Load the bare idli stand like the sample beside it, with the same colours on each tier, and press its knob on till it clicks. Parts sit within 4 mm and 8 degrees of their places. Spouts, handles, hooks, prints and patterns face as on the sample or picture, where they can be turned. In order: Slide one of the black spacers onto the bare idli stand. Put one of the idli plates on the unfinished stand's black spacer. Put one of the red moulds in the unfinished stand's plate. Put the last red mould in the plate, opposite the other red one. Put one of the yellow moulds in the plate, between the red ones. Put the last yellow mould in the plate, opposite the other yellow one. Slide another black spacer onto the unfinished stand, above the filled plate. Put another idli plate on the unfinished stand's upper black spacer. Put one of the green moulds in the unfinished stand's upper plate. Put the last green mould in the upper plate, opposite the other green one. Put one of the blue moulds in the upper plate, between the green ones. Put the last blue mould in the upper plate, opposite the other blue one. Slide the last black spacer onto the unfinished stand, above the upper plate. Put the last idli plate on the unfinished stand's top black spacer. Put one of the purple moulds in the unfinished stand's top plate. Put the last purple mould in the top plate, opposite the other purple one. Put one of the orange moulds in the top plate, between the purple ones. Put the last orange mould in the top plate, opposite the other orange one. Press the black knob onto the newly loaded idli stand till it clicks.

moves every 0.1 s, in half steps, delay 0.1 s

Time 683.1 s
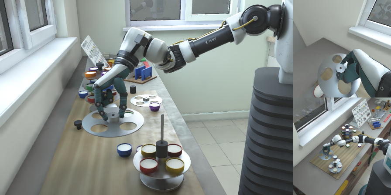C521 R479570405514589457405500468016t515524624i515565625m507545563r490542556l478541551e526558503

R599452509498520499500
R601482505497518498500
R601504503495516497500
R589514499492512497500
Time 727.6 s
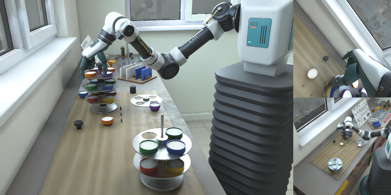C521 R445571501498600506406500465048t515504625i515590626m506544574r490541566l478539559e523574538

R426462607476546497500
R432470610476546499500
R435478613478544499500
R440494618477544501500
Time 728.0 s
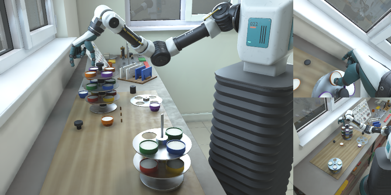C521 R430565522501599489400500496048t515504625i515590626m506544574r490541566l478539559e516563555

R448508620477544503500
R456526622476544505500
R461542617476544507500
R465562607476542509500
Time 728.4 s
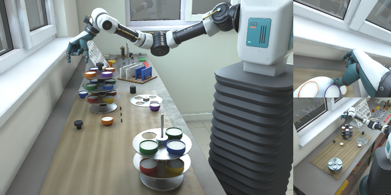C521 R418568546493596474404501526048t515504625i515590626m506544574r490541566l478539559e517554573

R469576600475540511500
R472586592472538515500
R480592586472538519500
R495590571471540522500
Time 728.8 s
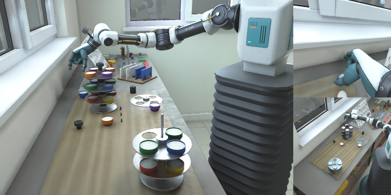C521 R411584565477589460414501552048t515504625i515590626m506544574r490541566l478539559e523551587

R514584552475540523500
R527576526479542520500
R534570503482542517500
R529558488487534514500
